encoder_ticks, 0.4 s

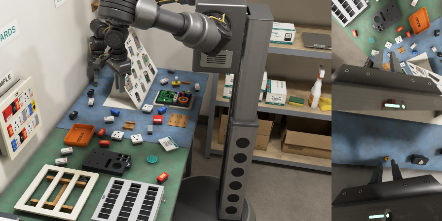R joints 76 22 -112 54 -53 1 114, 645 -281 51, 14 3 -99, -21 98 0, 24. L joints 124 36 -126 135 -61 10 -140, 400 255 324, 0 0 -100, 61 -79 0, 20. Torso joints 881. Base. Camera 139 1442 1045, 6 -82 -56, -100 -8 2
2909,2297,779,2663,1446,2056,3349,24,3464,2453,618,3581,1351,2163,458,20,881,0,0,2048

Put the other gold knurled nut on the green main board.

2867,2255,769,2566,1476,2082,3314,24,3464,2453,618,3582,1351,2163,459,20,882,0,0,2048
